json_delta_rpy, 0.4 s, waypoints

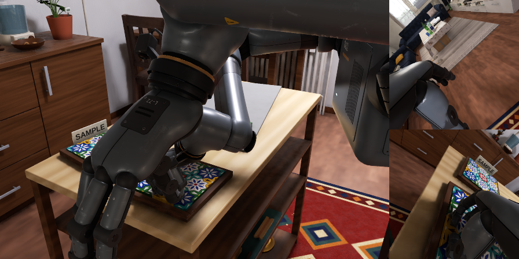R 492 81 802, -1 2 -100, 83 -56 -2, 4, tips 17 30 108, 25 57 109, 6 45 64, -14 43 56. L 429 443 1042, 0 1 -100, -49 -87 0, 96, tips 17 13 122, 29 -106 123, 6 -107 125, -18 -107 121. Base. Camera 315 716 1285, 16 -89 -44, -99 -17 -1

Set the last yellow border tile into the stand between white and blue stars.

{"right": {"position": {"x": 0.1, "y": -0.7, "z": 7.4}, "grip": 0.05, "thumb": {"thumb_x": 0.0, "thumb_y": -1.0, "thumb_z": 0.0}, "index": {"index_x": 0.0, "index_y": 1.1, "index_z": 0.1}, "middle": {"middle_x": 0.0, "middle_y": 0.0, "middle_z": -0.1}, "ring": {"ring_x": 0.1, "ring_y": 0.1, "ring_z": 0.0}}, "left": {"position": {"x": 0.0, "y": -0.2, "z": 0.1}}}
